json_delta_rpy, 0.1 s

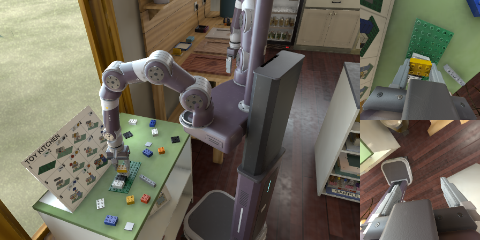R 262 -398 305, 0 0 -100, 0 -100 0, 94. L 362 385 59, 0 0 -100, -78 -62 1, 46. Base. Camera -430 780 945, 56 -57 -60, -74 -67 -5

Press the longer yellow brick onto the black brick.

{"left": {"position": {"x": -5.5, "y": 8.0, "z": -0.8}, "rotation": {"roll": 0.0, "pitch": 0.0, "yaw": -2.3}, "grip": 0.39}}
